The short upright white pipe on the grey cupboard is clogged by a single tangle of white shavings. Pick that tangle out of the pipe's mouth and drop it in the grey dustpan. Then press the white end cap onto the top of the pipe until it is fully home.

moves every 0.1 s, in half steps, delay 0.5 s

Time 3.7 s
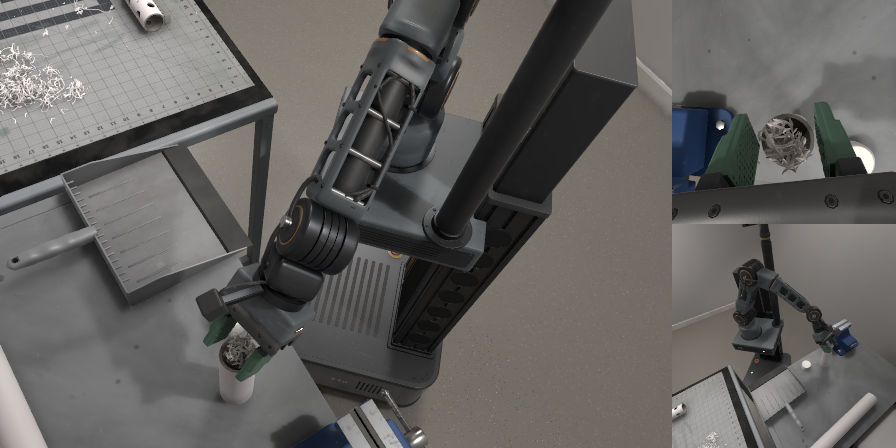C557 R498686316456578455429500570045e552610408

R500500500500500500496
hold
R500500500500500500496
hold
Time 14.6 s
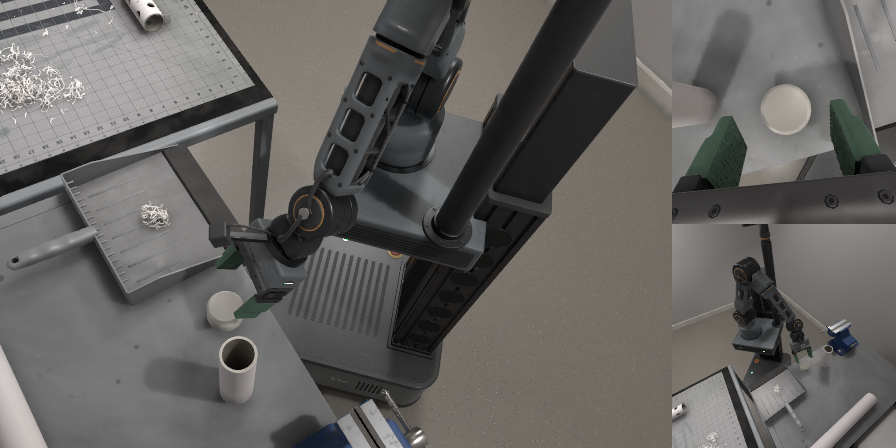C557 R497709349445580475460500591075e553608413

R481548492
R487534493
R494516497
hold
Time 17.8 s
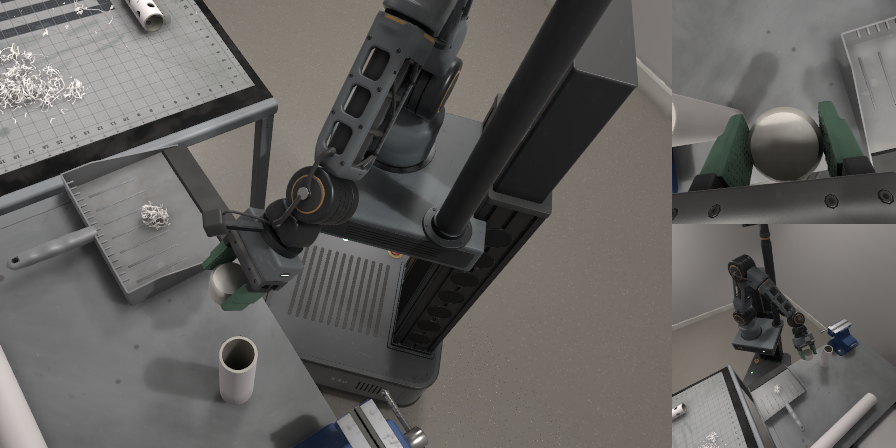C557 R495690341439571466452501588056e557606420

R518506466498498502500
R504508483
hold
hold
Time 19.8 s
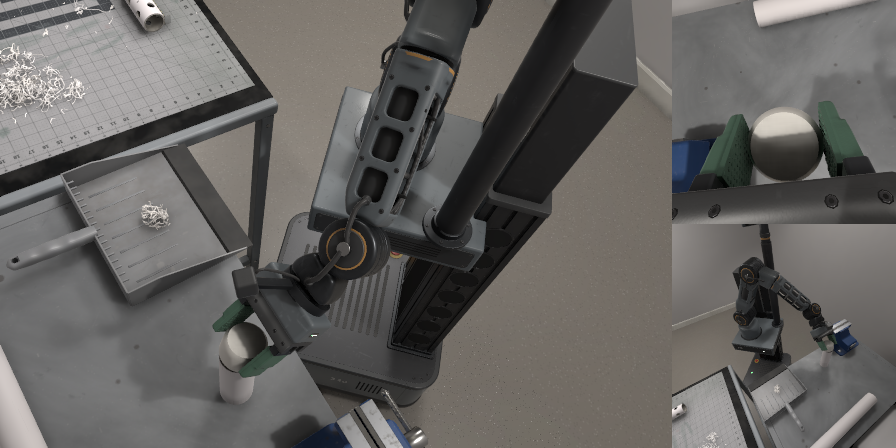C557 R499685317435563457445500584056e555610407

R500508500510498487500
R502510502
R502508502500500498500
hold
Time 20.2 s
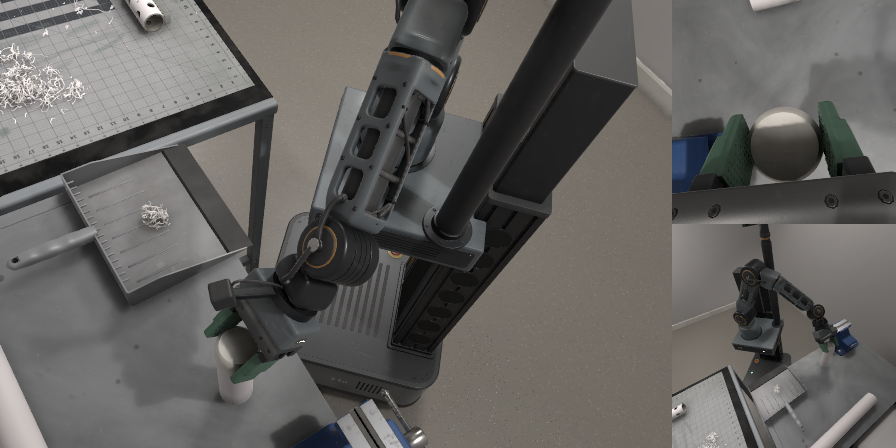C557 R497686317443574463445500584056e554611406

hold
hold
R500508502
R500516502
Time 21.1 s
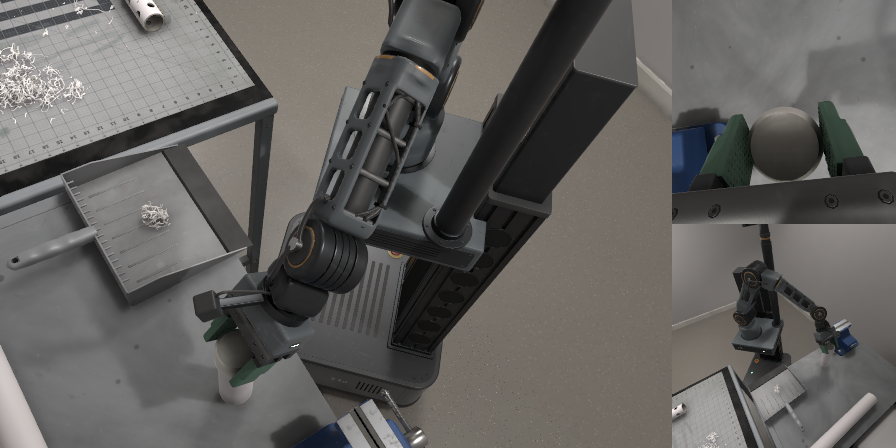C557 R498689317450580466445500583056e552613403

R498530500
hold
hold
R498520500
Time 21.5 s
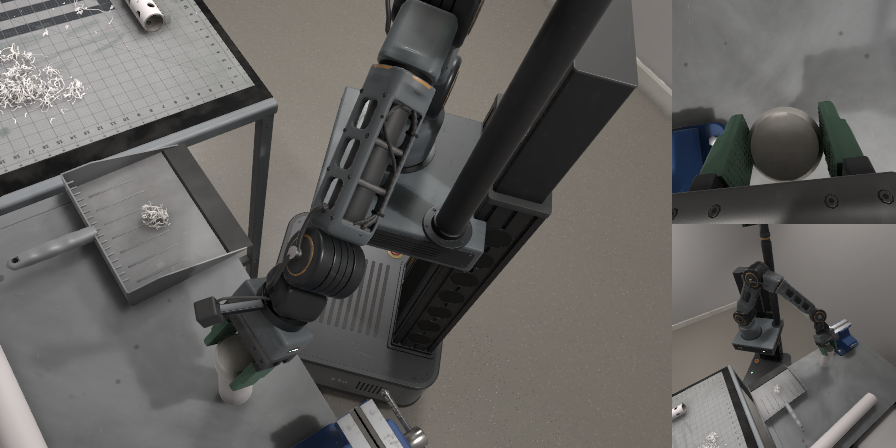C557 R497693317450580466445500583056e551613402

R500512502
R500504502
R500498502
R500492502
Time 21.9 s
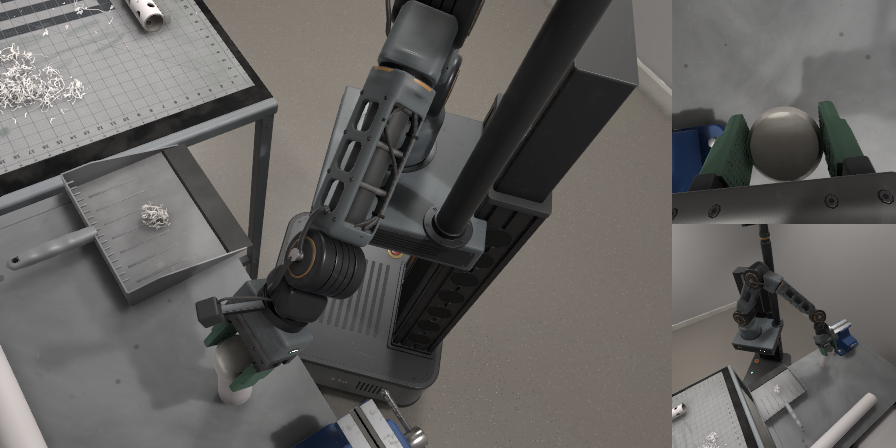C557 R497693317449579466445500583056e551613402

R500488500
R500490500
hold
hold
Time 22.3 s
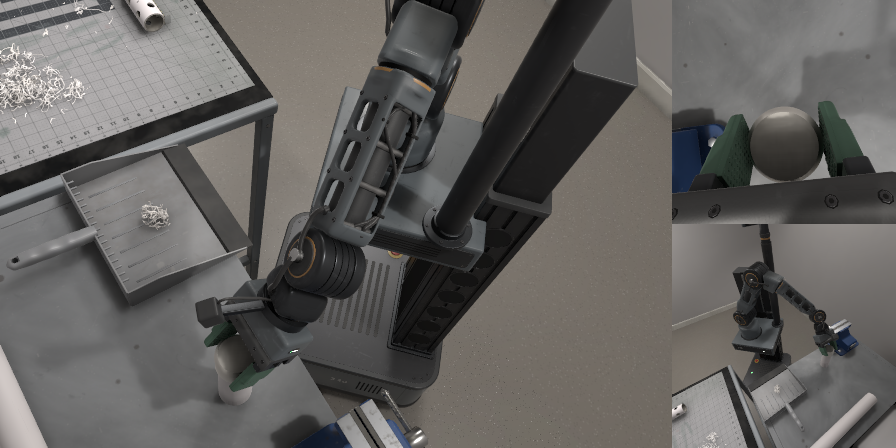C557 R498693317449579466445500583056e551613402

R500502500
R500506500
R500508502
R500506502500500500516
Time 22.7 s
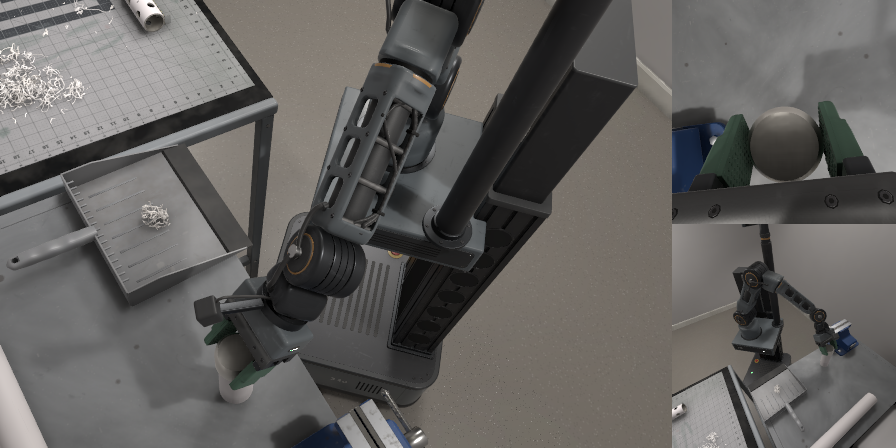C557 R498692317450580467445500583056e552613403

hold
hold
hold
hold
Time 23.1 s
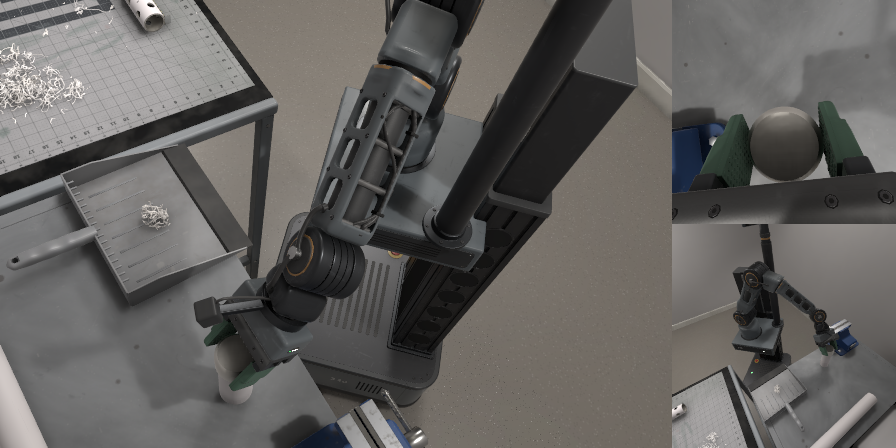C557 R497693317450580466445500583056e551613402

hold
R502498500500500500523
R507484505
R513464510
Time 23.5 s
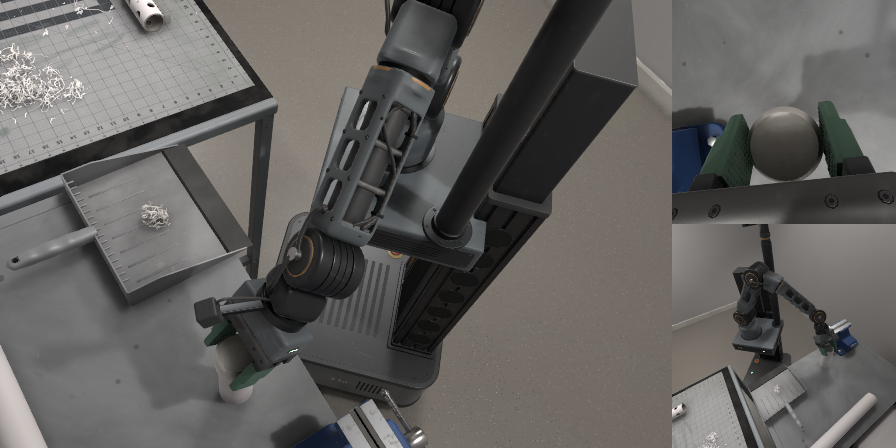C557 R497693317450580466445500583063e551613402

R522442515
R528426517
R530422518
R528426519
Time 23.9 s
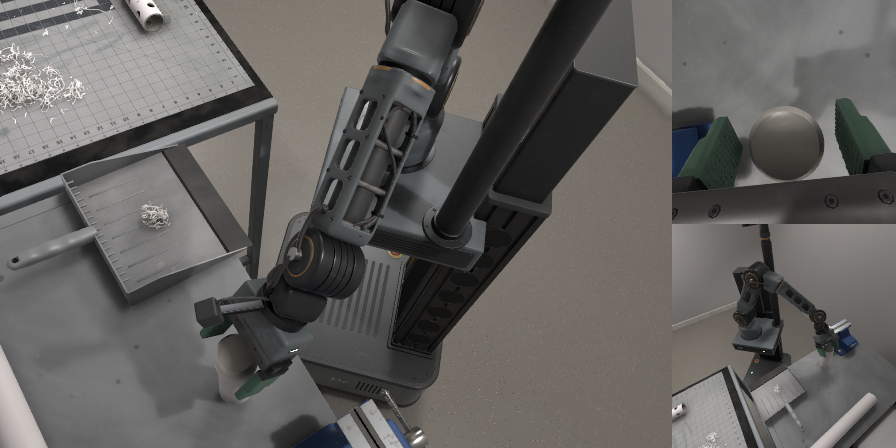C557 R498693317450580466445500583085e551613402

R520440516
R515458510
R509480505
hold
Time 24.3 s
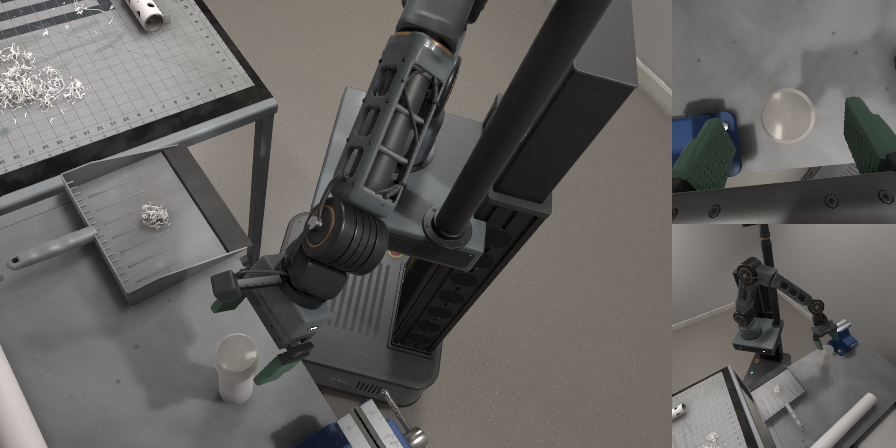C557 R504678321450580466445500583094e556608411

R498500500
hold
hold
hold
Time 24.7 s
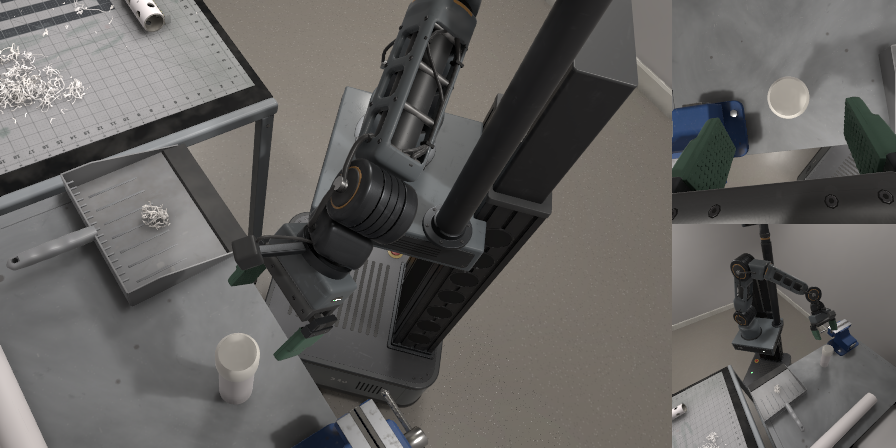C557 R507668323450580466445500583094e559606417

hold
hold
hold
hold
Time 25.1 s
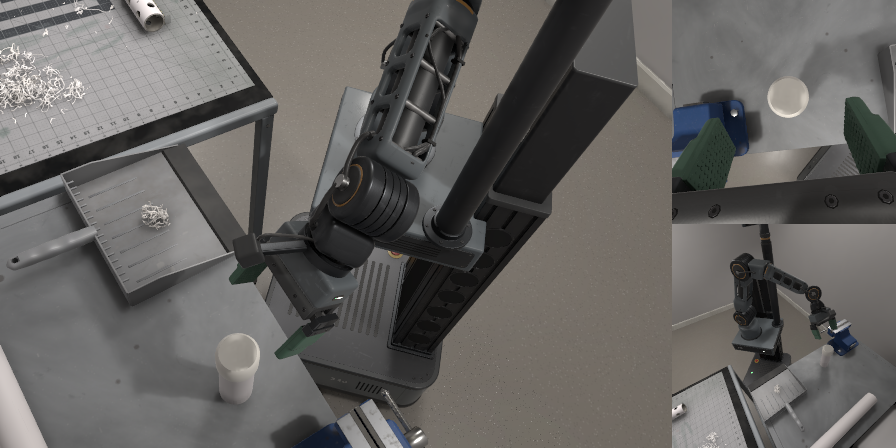C557 R507668323450580466445500583094e559606417

hold
hold
hold
hold
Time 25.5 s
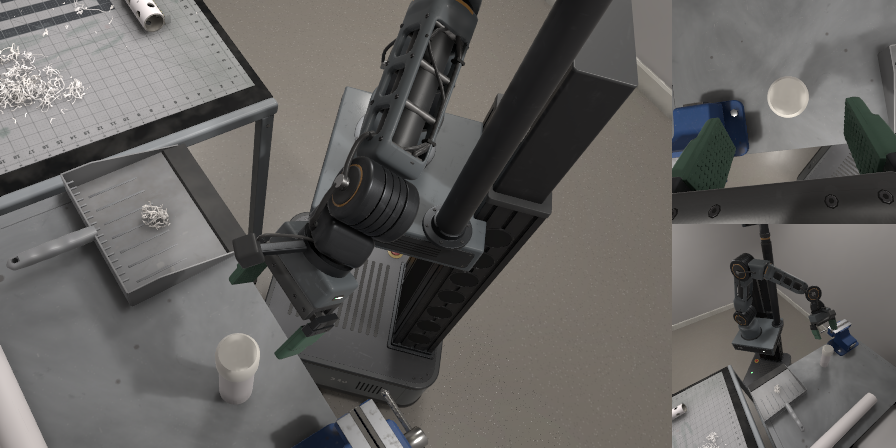C557 R507668323450580466445500583094e559606417

hold
hold
hold
hold
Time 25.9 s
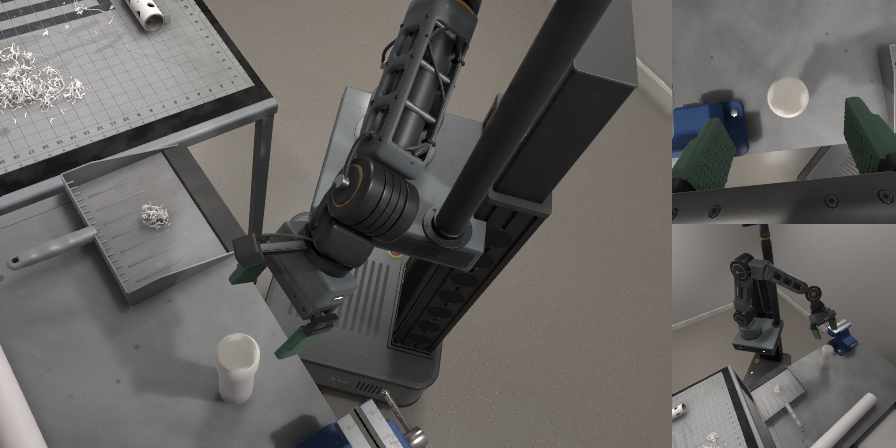C557 R507668323450580466445500583094e559606417

done
